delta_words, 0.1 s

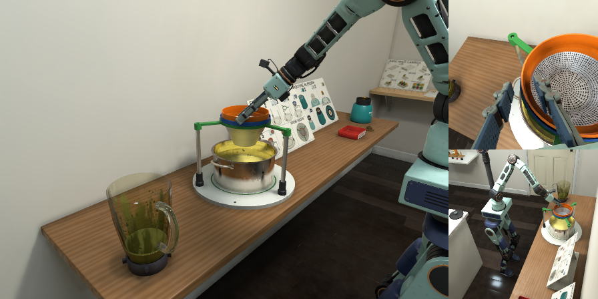R 65 283 1007, -68 72 14, 21 1 98, 39. Base. Camera 564, 0 37 93, 100 0 0

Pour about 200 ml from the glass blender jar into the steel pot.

R up 3 tipaway 0 open 1
